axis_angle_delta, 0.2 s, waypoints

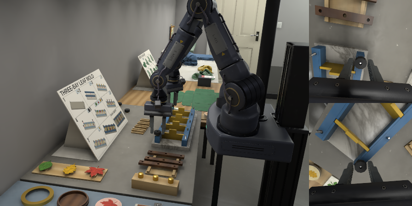R 370 -257 69, 0 0 -100, 70 72 0, 36. L 378 122 70, 0 0 -100, 100 5 -1, 36. Base. Camera 191 1263 570, 17 -94 -31, -98 -19 3

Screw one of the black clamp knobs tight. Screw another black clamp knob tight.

right position: -0.1 0.1 -0.1; rotation: 0.00 0.01 1.00 13.3; gripper: 0.0
left position: 0.0 0.0 -0.1; rotation: 0.00 0.00 1.00 13.1; gripper: 0.0
base: 0.0 0.0 0.0
